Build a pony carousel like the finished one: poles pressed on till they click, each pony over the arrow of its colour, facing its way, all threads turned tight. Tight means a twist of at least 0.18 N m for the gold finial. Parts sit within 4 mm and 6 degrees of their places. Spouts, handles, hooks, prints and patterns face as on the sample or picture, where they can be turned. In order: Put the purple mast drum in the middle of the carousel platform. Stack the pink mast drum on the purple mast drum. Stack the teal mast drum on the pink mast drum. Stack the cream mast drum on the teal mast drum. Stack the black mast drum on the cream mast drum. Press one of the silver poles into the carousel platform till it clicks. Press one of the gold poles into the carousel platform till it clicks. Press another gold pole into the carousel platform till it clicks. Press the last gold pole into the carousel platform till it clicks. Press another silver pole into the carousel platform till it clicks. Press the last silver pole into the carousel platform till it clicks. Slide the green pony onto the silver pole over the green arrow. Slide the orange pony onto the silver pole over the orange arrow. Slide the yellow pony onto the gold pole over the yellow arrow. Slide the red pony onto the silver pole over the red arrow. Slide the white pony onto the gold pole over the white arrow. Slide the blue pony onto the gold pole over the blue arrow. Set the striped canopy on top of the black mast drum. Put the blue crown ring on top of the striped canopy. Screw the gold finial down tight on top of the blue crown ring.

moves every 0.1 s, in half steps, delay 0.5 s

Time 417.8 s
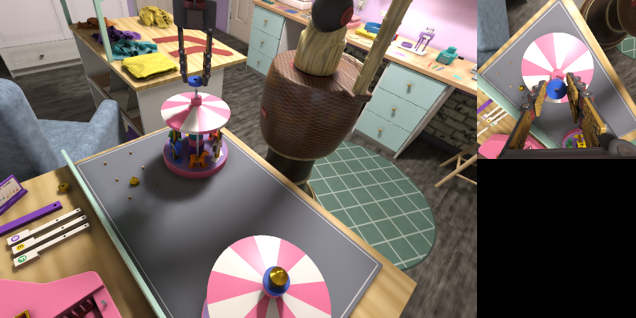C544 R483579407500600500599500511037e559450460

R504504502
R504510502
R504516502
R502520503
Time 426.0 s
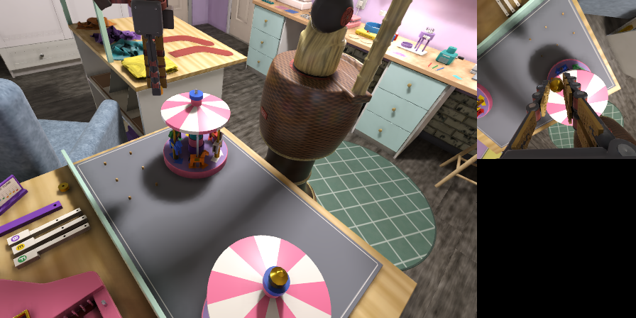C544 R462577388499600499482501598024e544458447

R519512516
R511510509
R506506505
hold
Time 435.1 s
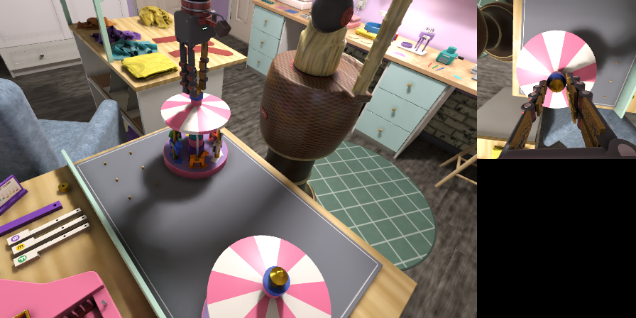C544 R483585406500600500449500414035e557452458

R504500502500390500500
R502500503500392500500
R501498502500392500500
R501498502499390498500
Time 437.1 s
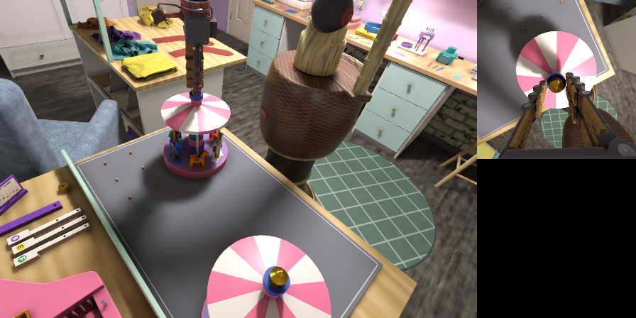C544 R483585406500600500478500598035e557452457

hold
R502500503500534500500
R502500503500568500500
R502500503500590500500
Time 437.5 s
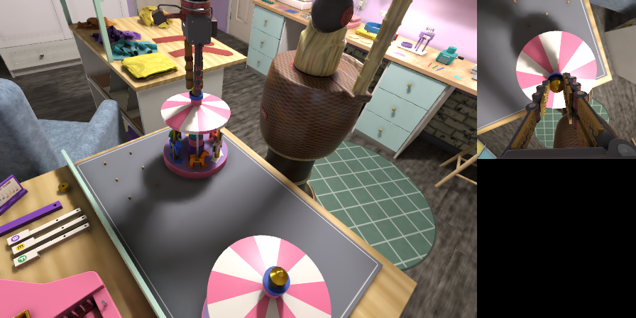C544 R483585406500600500468500595024e557452457

R502500503500600500500
R502500503500606500500
R502500503500606500500
R502500503500606500500
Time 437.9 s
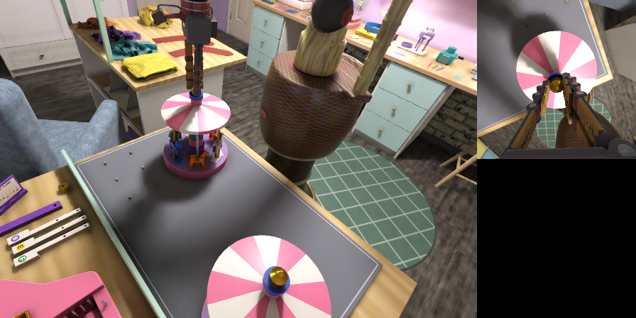C544 R483585406500600500477500597023e557452457

R504500502500608500500
R504500502500608500500
R504500502500606500500
R501500502502606499500
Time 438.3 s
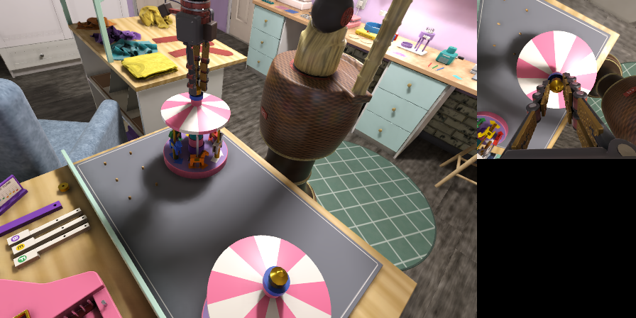C544 R483586406500600500547500588023e557452458

R501500502502606499500
R501500502500608500500
R501500502500608500500
R501500502500606500500
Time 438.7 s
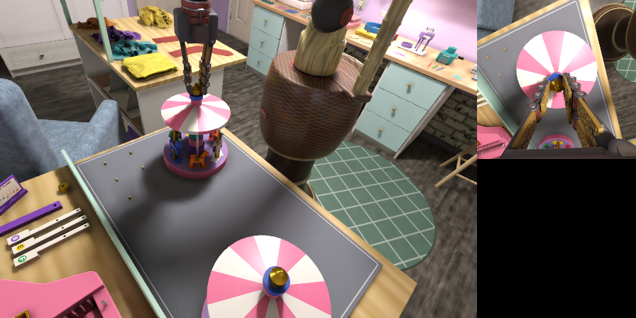C544 R483586406500600499596500528023e557452458

R501500502500606500500
R501500502500606500500
R501500502500606500500
R501500502500608500500
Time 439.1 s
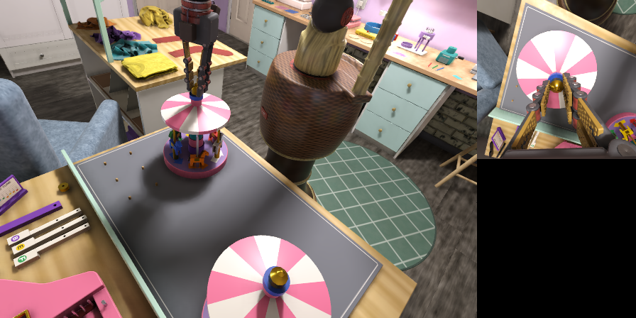C544 R483586406500600499587500451023e557452458

R501500502500608500500
R499500503500606500500
R499500503500606500500
R499500503500608500500
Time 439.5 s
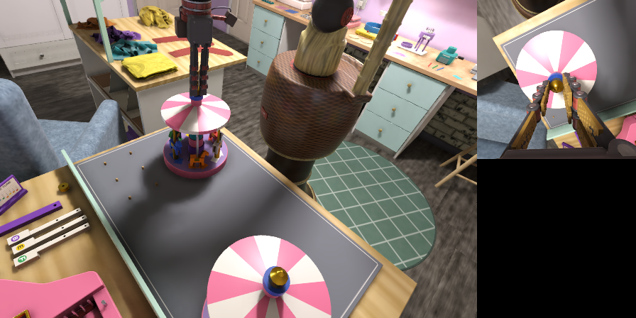C544 R483586406500600499526500403023e557452458

R502500503500608500500
R502500503500606500500
R502500503500606500500
R501500504500606500500
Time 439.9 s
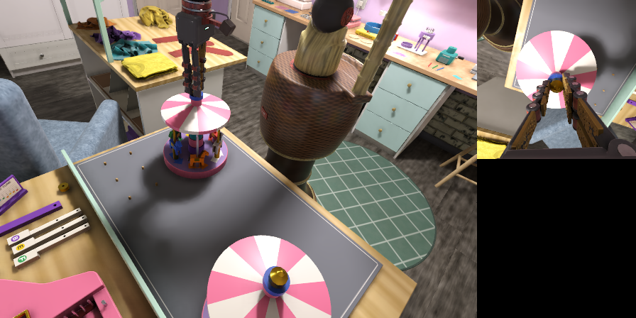C544 R483586406500600500449499414023e557452457

R501500504500604500500
R502500503500594500500
R502500503500578500500
R502500503500544500500
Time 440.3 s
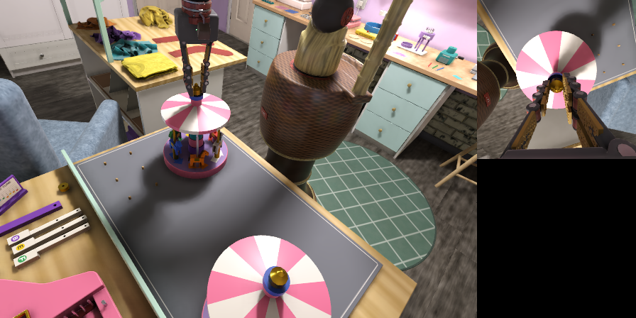C544 R483586406500600500403499476023e557452457

R502500503500516500500
hold
hold
R502500503500498500511
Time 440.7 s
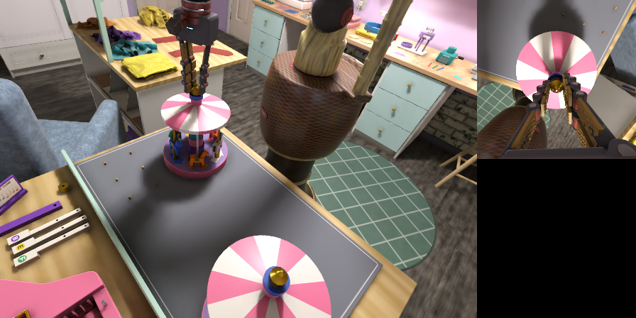C544 R483586406500600500413500549023e557452457

hold
hold
hold
hold
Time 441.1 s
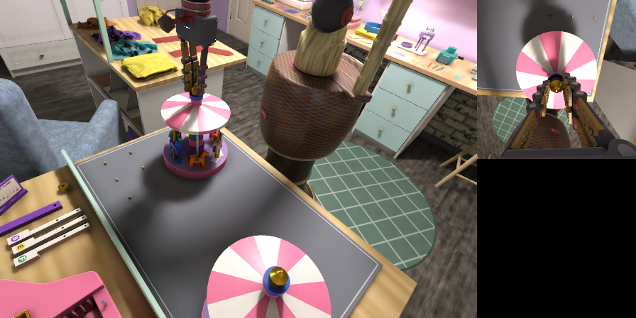C544 R483586406500600500425500566023e557452457

R502498503
R502498503500494500500
R504498502500466500500
R504498502500434500500
R504498502500410500500
R503498505500396500500
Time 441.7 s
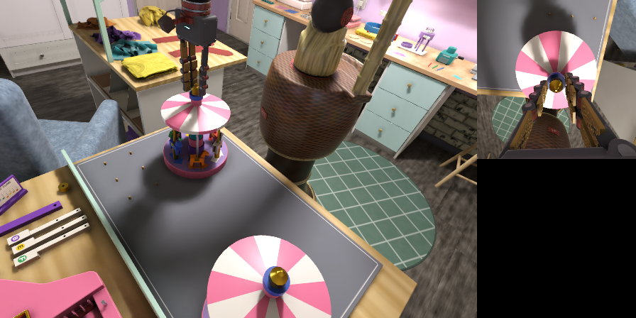C544 R483586406500600500425500566035e557452457

R503498505499392498500
R502498503499390498500
R501500502500390500500
R503500501498390501500
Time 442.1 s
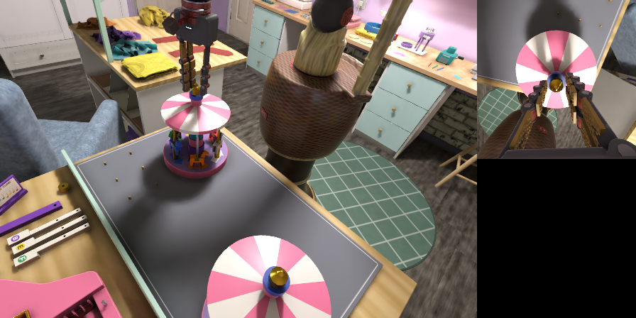C544 R483586406500600500414500552035e557452457

R504500502498392501500
R502498503500392500500
R502498503500390500500
R501500502500390500500
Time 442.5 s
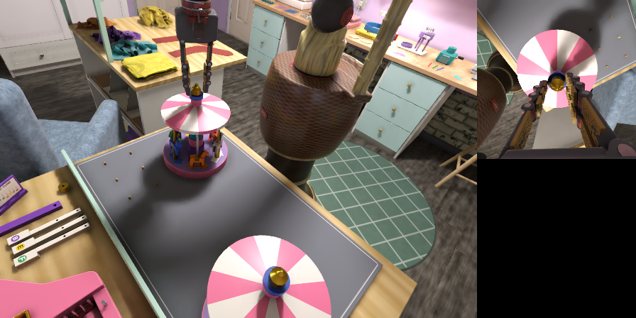C544 R484585406500600500402500478035e557452458

R502500503500390500500
R504500502500390500500
R504498502500392500500
R501498502500392500500
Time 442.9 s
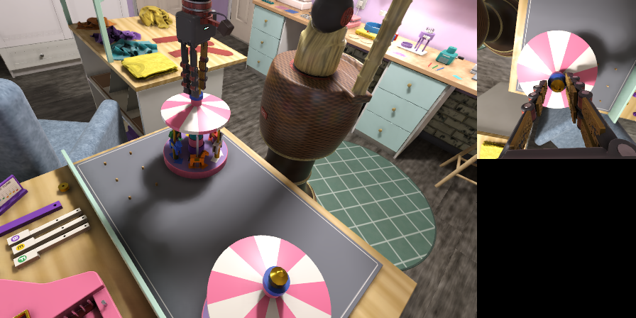C544 R484586406500600500449500414035e557452458

R501498502500390500500
R502500503500390500500
R504500502500390500500
R504500502500390500500
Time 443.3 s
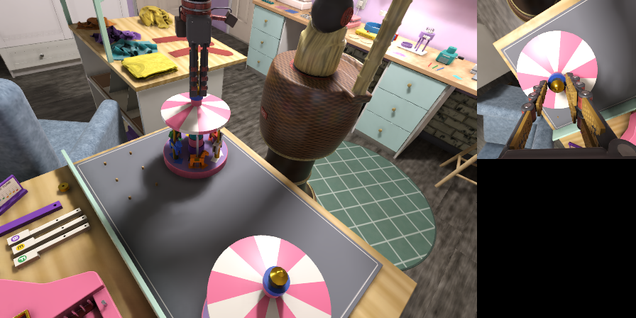C544 R483586406500600500529500404035e557452458

R502500503497392499500
R501500502497392499500
R501498502500390500500
R503498501501390502500
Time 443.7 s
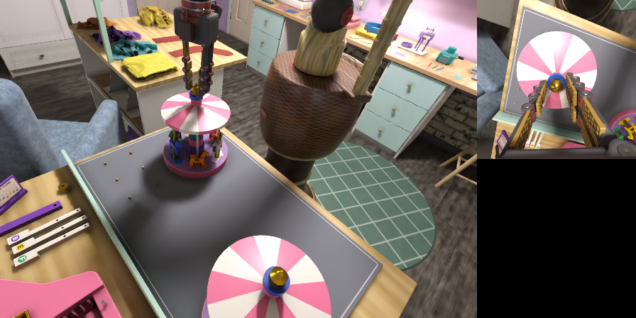C544 R483585406500600500593500464035e557452458

R504500502500390500500
R504500502500390500500
R502500503498392501500
R502498503498396501481
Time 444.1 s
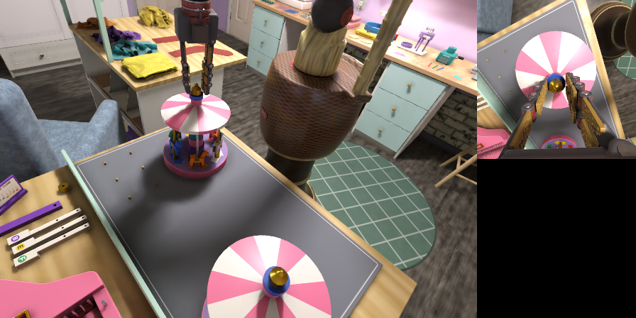C544 R484586406500600499594500534035e557452458

R502498503500420500500
R501498502500450500500
R503500501500476500500
hold
